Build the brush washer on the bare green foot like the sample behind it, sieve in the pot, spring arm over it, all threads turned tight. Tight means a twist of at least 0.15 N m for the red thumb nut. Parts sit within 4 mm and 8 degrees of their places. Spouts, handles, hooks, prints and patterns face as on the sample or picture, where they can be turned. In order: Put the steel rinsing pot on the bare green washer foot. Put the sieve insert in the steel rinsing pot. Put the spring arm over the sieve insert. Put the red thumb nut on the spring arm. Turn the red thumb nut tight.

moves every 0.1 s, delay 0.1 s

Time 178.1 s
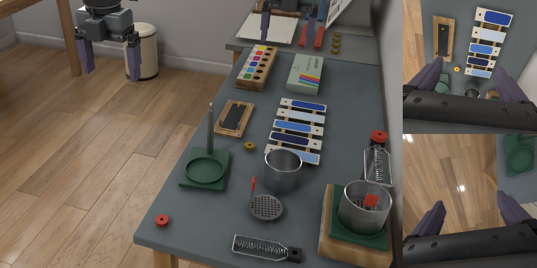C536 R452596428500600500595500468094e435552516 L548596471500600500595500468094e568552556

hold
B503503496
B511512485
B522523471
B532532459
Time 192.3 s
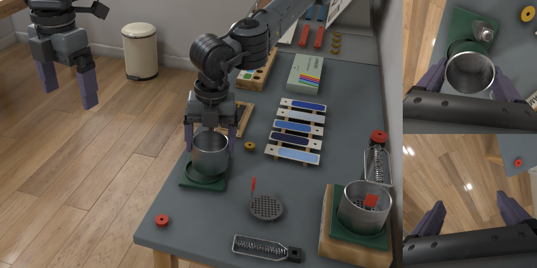C536 R437596404500600500584500445094e442551494 L502635416500600500600500493079e561562480

hold
hold
hold
L500504500
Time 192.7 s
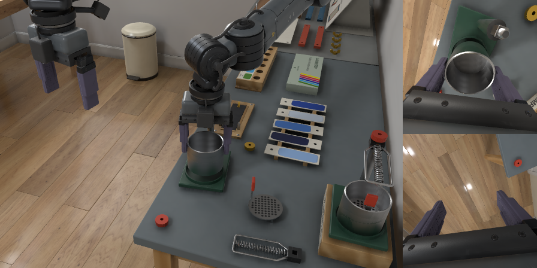C536 R437596404500600500584500445094e442551494 L500635416500600500600500493079e560562479

L499507501
L500509501
L500510500
L500508500
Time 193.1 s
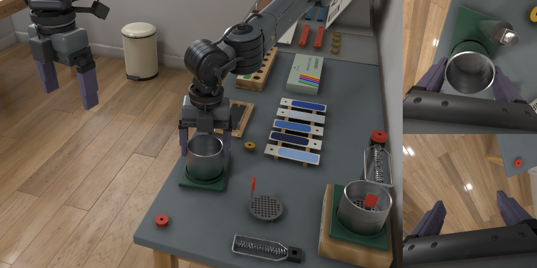C536 R437596404500600500584500445094e442551494 L499638416500600500600500493079e561562477

L500505500499500500515
L500503500
L500501500500500500500
hold
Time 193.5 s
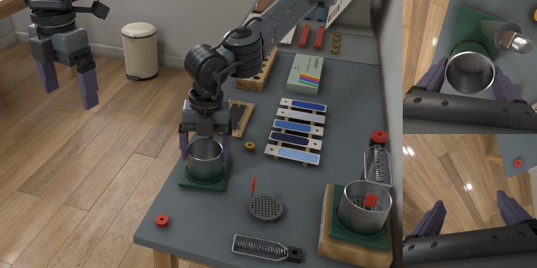C536 R437596404500600500584500445094e442551494 L499640416500600499600500493079e562562476

hold
hold
hold
hold
L500491500
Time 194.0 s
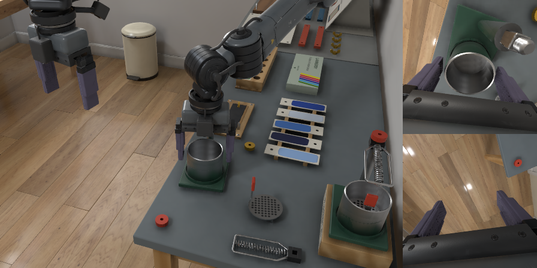C536 R437596404500600500584500445094e442551494 L499640416500600500600500493094e562562476

L501482499500500500460
L503476497500500500460
L507474493500500500460
L516478482500501500460
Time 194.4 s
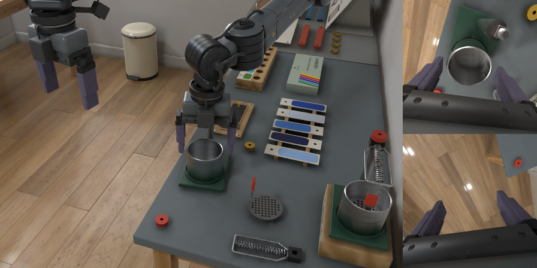C536 R437596404500600500584500445094e442551494 L500633415500600499600500493089e560562479

L525484471500502500460
L530490466500502499472
L531496465500502499500
L530501467500502500500
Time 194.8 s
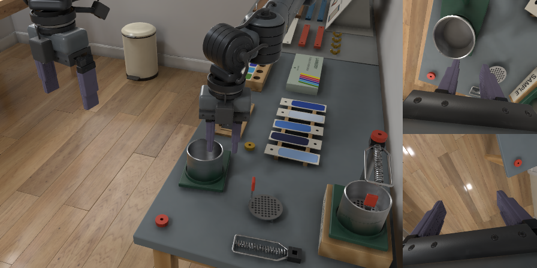C536 R437596404500600500584500445094e442551494 L510626404500600499600500491032e553563481

L527504470500502500500
L520506477
L514505484
L507503493
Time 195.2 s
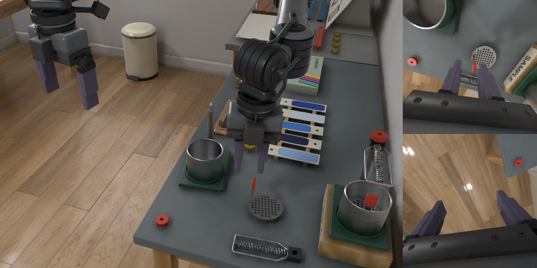C536 R437596404500600500584500445094e442551494 L521627391500600500599500488032e549564474

hold
L500500500
hold
hold
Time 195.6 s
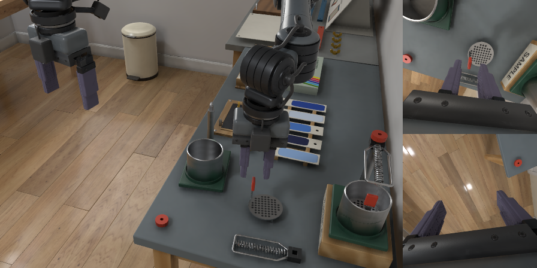C536 R437596404500600500584500445094e442551494 L523628389500600500599500488032e550564472

hold
L500508500
L500516500500501500500
L500517501
L500514500500500500468
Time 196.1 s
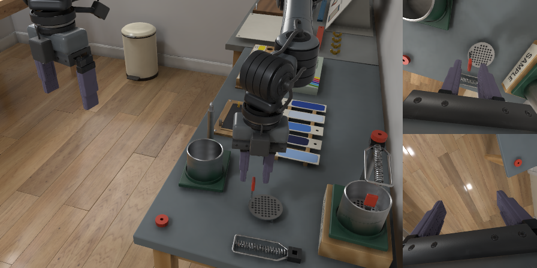C536 R437596404500600500584500445094e442551494 L523632389500600500599500488032e552564471

L499509500
L500505500
L500503500
hold
